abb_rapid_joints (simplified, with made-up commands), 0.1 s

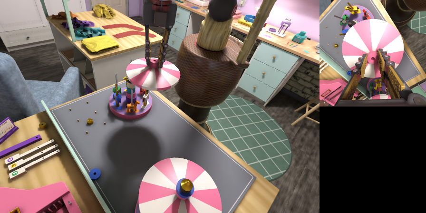R joints -34 -1 28 100 0 52 -45, 464 273 320, -1 0 -100, -98 20 1, 28. Torso joints 250. Camera 638 780 618, -29 -66 -70, -95 29 12
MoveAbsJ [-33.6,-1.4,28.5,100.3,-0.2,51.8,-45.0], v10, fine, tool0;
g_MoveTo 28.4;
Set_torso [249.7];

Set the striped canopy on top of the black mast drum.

MoveAbsJ [-32.9,-1.7,28.1,100.3,-0.6,52.2,-46.2], v80, fine, tool0;
g_MoveTo 20.9;
